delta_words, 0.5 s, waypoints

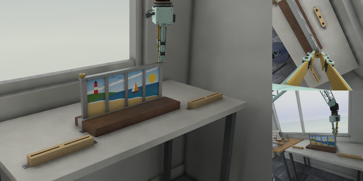R 126 320 1542, 0 100 0, -10 0 100, 26. Base. Camera 567, 0 31 95, 100 -1 0

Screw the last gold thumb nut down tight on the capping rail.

R right 1 near 1 cw 47 close 4
